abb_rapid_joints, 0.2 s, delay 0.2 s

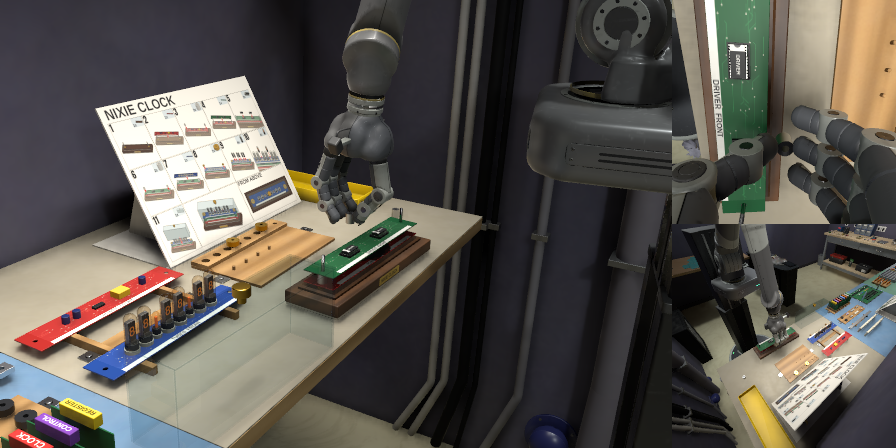R joints 11 33 4 134 -21 9 23, 453 -55 110, 10 -2 -100, 96 -25 10, 13, tips 0 -18 176, 30 15 177, 0 18 178, -30 15 178. Torso joints 890. Base. Camera 135 1078 541, 27 -89 -36, -95 -30 3
MoveAbsJ [11.4,32.9,4.0,134.3,-21.2,9.0,22.8], vmax, fine, tool0;
g_MoveTo 12.6;
Set_thumb [0.0,-17.9,175.5];
Set_index [30.3,14.9,177.0];
Set_middle [0.0,18.0,178.3];
Set_ring [-30.3,15.4,177.8];
Set_torso [890.1];
Set_base [0.0,0.0,0.0];

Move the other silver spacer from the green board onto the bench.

MoveAbsJ [27.0,39.2,5.8,128.8,-25.5,8.1,13.0], vmax, fine, tool0;
g_MoveTo 0.0;
Set_thumb [0.0,-14.9,174.6];
Set_index [30.3,15.0,177.0];
Set_middle [0.0,14.4,177.2];
Set_ring [-30.3,15.3,177.9];
Set_base [-0.1,0.0,0.0];
